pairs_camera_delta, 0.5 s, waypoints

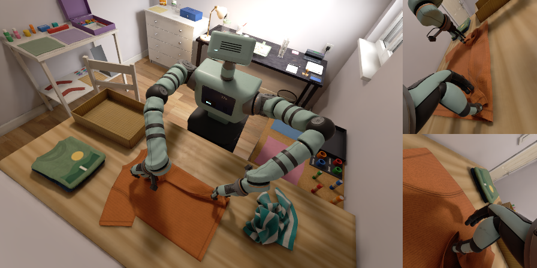R -250 182 813, -2 52 85, -98 -20 9, 47, tips 16 3 105, 18 58 106, 4 68 106. L 84 259 791, -9 61 79, 99 -2 13, 32, tips 13 -17 104, 18 -62 105, 4 -62 105. Base. Camera 794, 12 -65 -75

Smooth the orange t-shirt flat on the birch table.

R: position x=+0 y=-24 z=-42 rotation rx=-8.8 ry=-12.4 rz=-6.8 grip=+1 thumb thumb_x=-4 thumb_y=+3 thumb_z=+0 index index_x=+0 index_y=+4 index_z=-1 middle middle_x=+0 middle_y=-3 middle_z=-1 | L: position x=-5 y=-11 z=-41 rotation rx=-4.2 ry=-9.8 rz=-6.5 grip=+10 thumb thumb_x=+0 thumb_y=+5 thumb_z=+0 index index_x=+0 index_y=-5 index_z=+0 middle middle_x=+0 middle_y=-5 middle_z=+0 | base forward=+0 left=+0 turn_left=+0.0
